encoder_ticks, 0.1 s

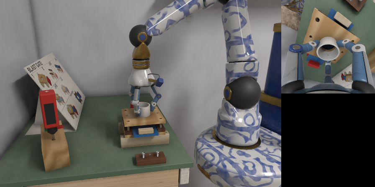R joints -74 -13 -96 122 -16 58 1, 353 -164 956, -1 0 -100, 97 -25 -1, 51, tips 0 -33 146, 28 17 146, -29 17 146. Torso joints 462. Base. Camera 639 493 1248, -37 -87 -31, -92 40 -1
1207,1896,960,3433,1871,2712,2058,51,0,-33,146,28,17,146,-29,17,146,462,0,0,2048

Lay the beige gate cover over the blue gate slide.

1186,1889,942,3443,1859,2698,2068,36,0,-6,134,-4,-3,128,3,-4,127,462,0,0,2048
